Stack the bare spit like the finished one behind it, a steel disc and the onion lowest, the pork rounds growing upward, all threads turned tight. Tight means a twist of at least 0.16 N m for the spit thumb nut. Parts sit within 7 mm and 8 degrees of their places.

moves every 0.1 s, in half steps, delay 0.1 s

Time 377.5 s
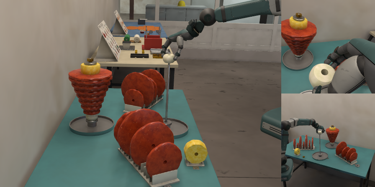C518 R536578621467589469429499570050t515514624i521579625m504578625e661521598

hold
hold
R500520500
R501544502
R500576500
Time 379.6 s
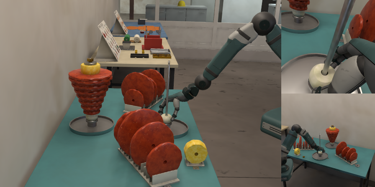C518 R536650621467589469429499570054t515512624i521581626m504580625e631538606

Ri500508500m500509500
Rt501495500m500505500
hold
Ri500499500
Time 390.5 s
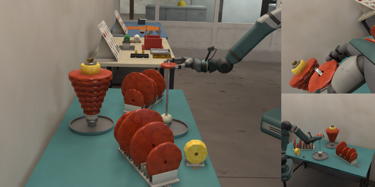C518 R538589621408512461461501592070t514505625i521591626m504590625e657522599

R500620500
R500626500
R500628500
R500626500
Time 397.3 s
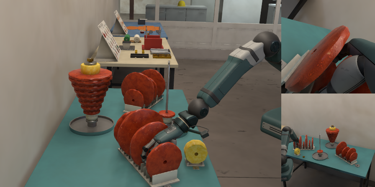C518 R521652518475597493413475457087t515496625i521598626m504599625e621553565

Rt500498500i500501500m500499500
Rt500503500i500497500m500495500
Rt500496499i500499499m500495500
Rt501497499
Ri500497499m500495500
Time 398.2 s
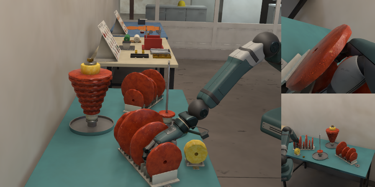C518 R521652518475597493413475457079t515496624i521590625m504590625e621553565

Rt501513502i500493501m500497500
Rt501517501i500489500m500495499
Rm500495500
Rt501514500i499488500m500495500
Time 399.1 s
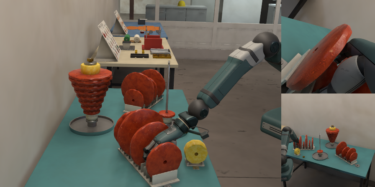C518 R521652518475597493413475457069t515503625i521588625m504587625e621553565

R502438499
R500398500
R501376502
R501364504499502498500
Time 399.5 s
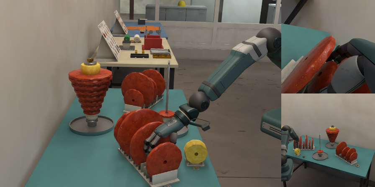C518 R521641518475597493413475457069t515503625i521588625m503586625e624548566

R502364511497504499500
R504370528488512501500
R508378548481520501500
R513398573472530502500
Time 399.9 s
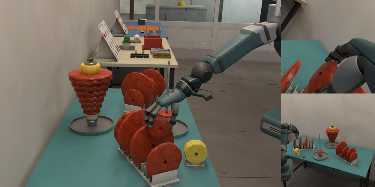C518 R522611521475596489411472464069t515503625i521588625m503586625e637535573

R516418593464536504500
R518438603460540505500
R518452606460540505500
R518458606458540506500
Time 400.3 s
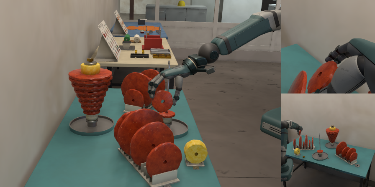C518 R525596536468591475407465491069t515503625i521588625m503586625e646528580

R518458606458540509500
R519458608458538509500
R519460608458538509500
R519460608457536512500
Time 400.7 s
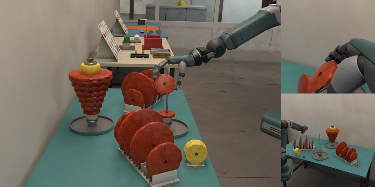C518 R528586559453577458412463532069t515503625i521588625m503586625e660521589

R519460608457536514500
R521460608455534515500
R520460609456534517500
R520460609457532519500
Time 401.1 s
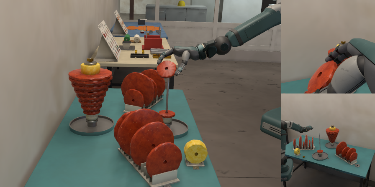C518 R531578578436560451425469559069t515503625i521588625m503586625e667520592

R520460609456532520500
R520458609455530523500
R518460610456528524500
R518470610457526526500
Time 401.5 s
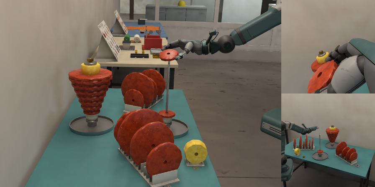C518 R535568599419534452444483581069t515503625i521588625m503586625e672519594

R518488603459524525500
R512526576472516519500
R505558544485510510500
R501570519493504504500
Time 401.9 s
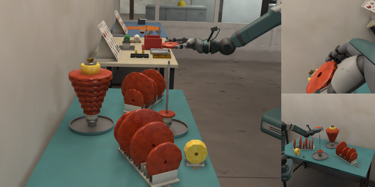C518 R538567619408506461460499592069t515503625i521588625m503586625e669519596

R501558509
R501534502
hold
Rt500514500m502497500
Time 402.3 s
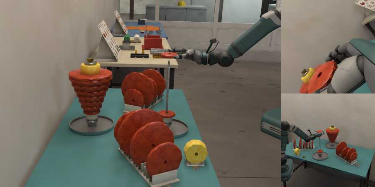C518 R538576621408504461461500592069t515503625i521588625m503586625e663521598

hold
R499500503
R499504503
R501508502499500498500
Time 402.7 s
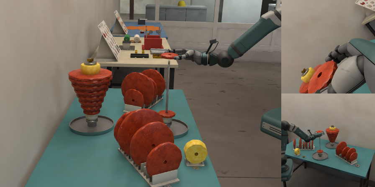C518 R538577621408504461461500592069t513503625i522588625m505587625e663521598

R502512503
R502510503497500499500t503514500m500496500
R501512504
R501510502
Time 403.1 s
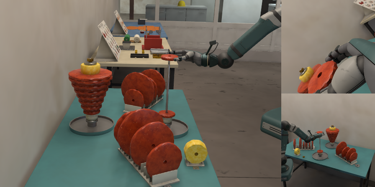C518 R539579621408505462462501592069t513503625i522588625m505587625e662521598

R500512500
R500512500
R500512500
R500510500500500500500
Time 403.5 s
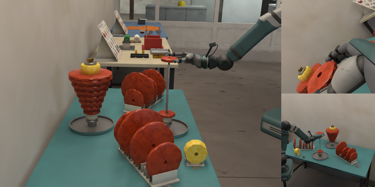C518 R539581621408504462462502592069t515503625i522588625m504586626e660521598

hold
hold
hold
R500518500
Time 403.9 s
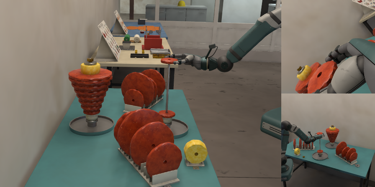C518 R538582621408504462462502592069t515503625i522588625m504586626e659522599

R500538500
R500564500
R500580500
R500602500
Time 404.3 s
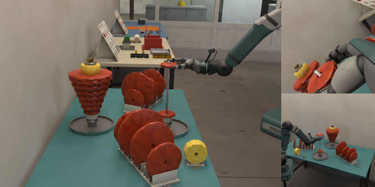C518 R538589621408504462462502592069t515503625i522588625m504586626e654524600

R498614501
R500622500
R501622502
R501620502
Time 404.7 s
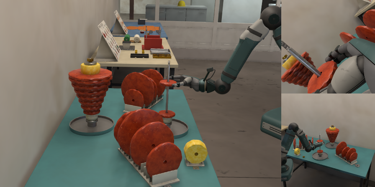C518 R538612621408504462462502592069t515503625i522588625m504586626e636533605

R500616500
R500596500
R502574499
R503550501
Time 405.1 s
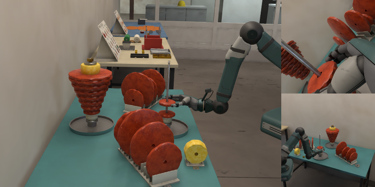C518 R538637621408504462462502592069t515503625i522588625m504586626e617552610

R500536500t501511501i499492500m501498500
R500520500t500504500i499497500m500499500
Rt500499500i500501500m499501500
Rt499497500i500503500m499503500
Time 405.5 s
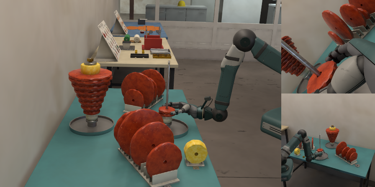C518 R538642621408504462462501592070t516502625i522588625m505587626e615557610

Rt499495500i500505500m499505500
Rt499492500i500509500m498512500
Rt500494500m498513499
Rt500499500i499504500
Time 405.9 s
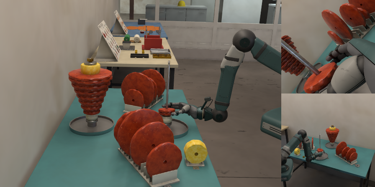C518 R539643621408504462462501592082t515497625i522594626m505593626e615557610

Rm500502500
Rm500498500
hold
hold
hold
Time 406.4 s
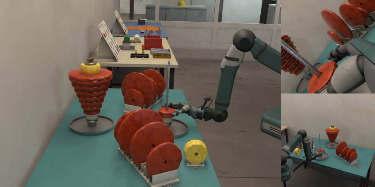C518 R538643621408504462462502592088t515496625i521598625m504599625e615557610

R521484510500502500500t500498499i500502500m500502500
R541466518500506500500t500495499i500505500m500504500
R552438521500506500500
R548418518502506499500
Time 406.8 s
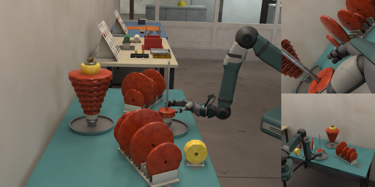C518 R545637624407505465465502594096t515491624i521603625m504602625e620550611

R529392512
R512376504500502500500
R500366500
R500366500
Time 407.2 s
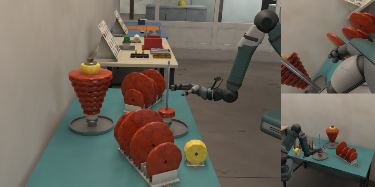C518 R549616626406505466467502594096t515490624i521603625m504602625e634536608

R500366500
R502366499
R499366496502500499500
R495370489506498494500
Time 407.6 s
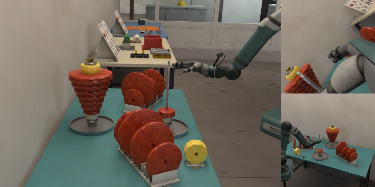C518 R549589626406505466466502594096t515490624i521603625m504602625e659522600

R486384471514492486500
R477410451523486477500m500501500
R470450433531480470500
R465488425536476467500
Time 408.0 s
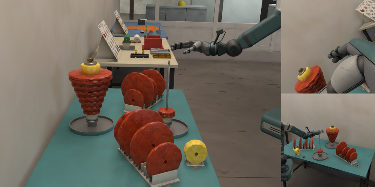C518 R546568618410520462460495592096t515490624i521603625m504603625e678518594

R462512422539474465500
R461520420540472466500t500499500i500501500m500501500
R463524419539470469500
R463524419538468470500
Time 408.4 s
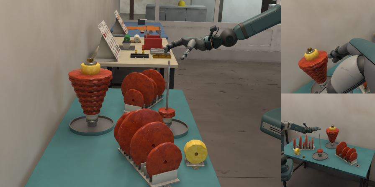C518 R539571603426551456441483579096t515490624i521604625m504604625e677518593

R463524419536468471500
R463522419537466473500m500501500
R463522419537464476500
R463522419537464476500t501499500
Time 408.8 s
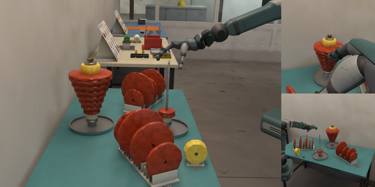C518 R532577587449576459421479558096t515490624i521603625m504604625e668519593

R464524421535462477500
R464524421535462477500i500502499
R464524421534460480500
R465524418533458481500m500501500
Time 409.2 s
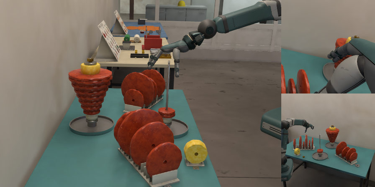C518 R525582572474592470406482529096t515489623i521602625m504605625e655523590

R465524418533458481500
R466524420531456482500
R464526421531456482500
R466526420529456483500t500499499
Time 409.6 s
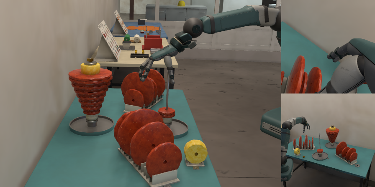C518 R519588557494599488400493496096t516489623i521601626m504605625e640530585

R468524423528458484500
R472522430524460486500t499499500
R477518441519466489500
R480514451516472492500
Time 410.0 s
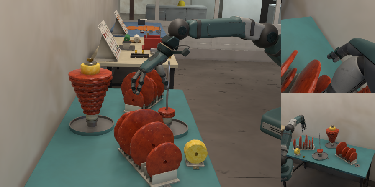C518 R512594542507599509407509465096t515488623i521601626m504605625e619550574

R487508466510482493500
R494506480505490497500
R497500492502496499500
hold
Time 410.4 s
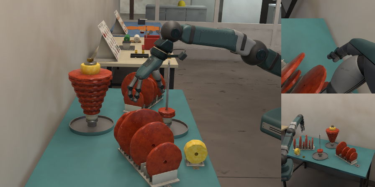C518 R511595537509599515411514457096t515488623i521601626m504605625e613562570

hold
hold
hold
hold
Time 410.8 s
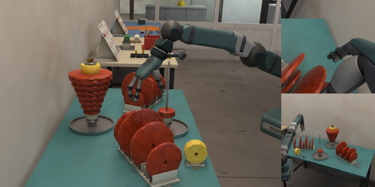C518 R511595537509598515411515457096t515488623i521601626m504605625e612564570

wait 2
Ri500505498
Rt501496499i500510496m500503499
Rt498488494i500517492m500511495
Rt501481488i500523487m500517490
Rt502481486i500522486m501518488
Rt500487488i501517486m501511490
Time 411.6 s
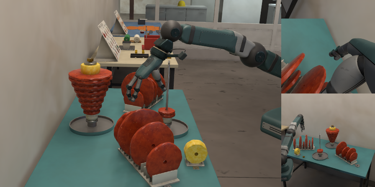C518 R511595537509599515411515457096t514477618i521613621m504615621e612563570

Rt500493493m500510491
Rt497497497m500506495
Rt500499499
R500504500t500501500i500498501m500500501
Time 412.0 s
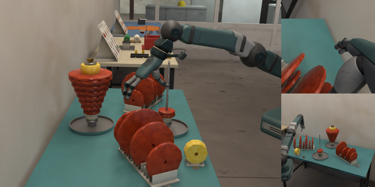C518 R511595537509599515411515457096t514464607i521629608m504630609e612563570

R502520499t501503503i500496503m500498502
R503538501t501504505i500495505m500495505
R503554501i500496504m500495504
R500564500t500503503i500495504m500494504
